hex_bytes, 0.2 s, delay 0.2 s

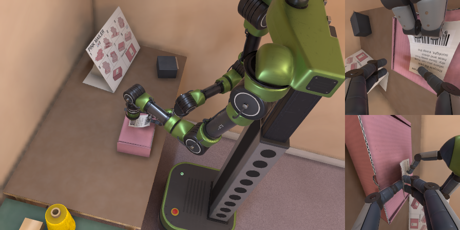R 70 1256 924, -84 53 12, -53 -85 8, 0, tips 0 -5 144, 12 6 146, -12 6 146. L -6 1248 964, 8 79 61, -11 62 -78, 65, tips 0 42 145, 12 -41 147, -12 -40 146. Base. Camera 1372, 11 79 61, 99 -14 0

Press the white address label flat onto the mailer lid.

8058007FD800800800FF18008008008008008008008008007FE81080B800800800782800814805800800800800800800800800800
